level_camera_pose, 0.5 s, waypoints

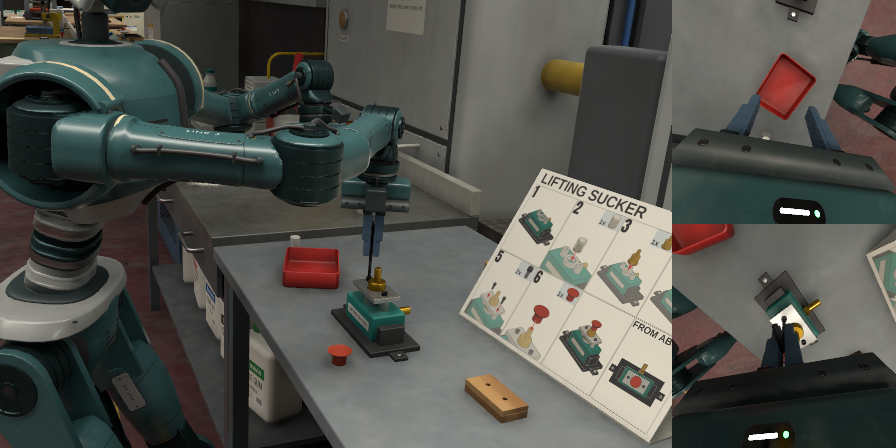R 79 406 1123, -1 100 0, 100 1 -5, 4. L -18 359 1339, 7 98 -19, -92 0 -38, 64. Base. Camera 547, 1 31 95, 100 -5 0
R520601531499600500600501495004 L495590585507598481408500462064 B500500500

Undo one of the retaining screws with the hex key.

R520601531499600500543500590000
